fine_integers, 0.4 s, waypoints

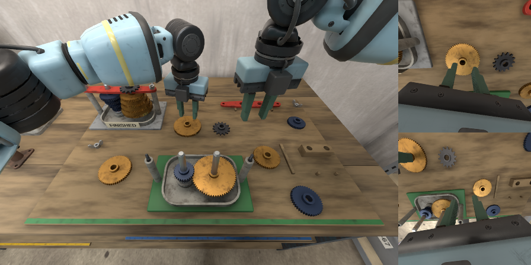R 482 -128 163, -4 0 -100, 16 -99 -1, 34. L 584 34 74, -1 1 -100, -26 -96 0, 34. Base. Head 0 49. Camera 220 0 396, 66 0 -75, 0 -100 0
48219,-12752,16253,-31272,-2455,571,3396,58372,3427,7407,-31077,4179,193,3364,0,0,0,-9,8504

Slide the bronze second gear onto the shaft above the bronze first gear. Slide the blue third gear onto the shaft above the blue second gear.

53364,-21680,12372,-31383,271,343,3396,58353,3466,5797,-31094,4193,121,3364,3,0,-1,-12,8506
